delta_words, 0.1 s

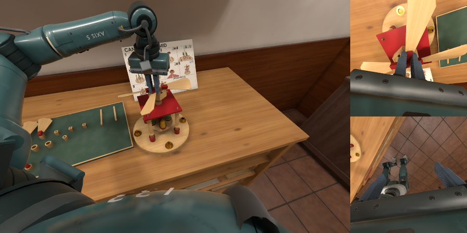R 402 21 138, 0 100 0, 92 0 -39, 110. L -73 287 411, 2 100 7, -99 1 15, 11. Base. Head 23 46. Camera 556, 0 72 70, 100 0 0

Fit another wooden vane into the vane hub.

R right 0 L down 6 away 1 tipaway 0 close 5 B500500500 E499500
